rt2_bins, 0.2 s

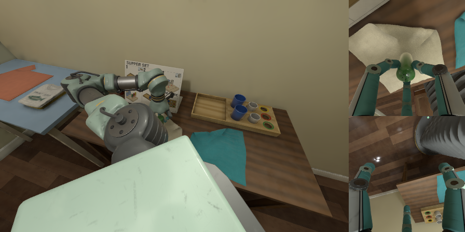R 384 -216 283, 1 -1 -100, 0 100 -1, 142, tips 0 -82 147, 71 41 147, -71 41 147. L 145 463 105, 0 -1 -100, 80 -61 1, 31, tips 0 21 146, 21 -13 146, -21 -12 146. Base. Head 65 50. Camera 44 82 601, 27 58 -77, 91 -42 1

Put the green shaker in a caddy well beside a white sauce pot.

0 131 125 126 129 129 128 0 128 128 128 128 128 128 128 128 128 130 125 129 129 129 128 225 128 128 128 128 128 128 128 128 128 156 108 123 128 128
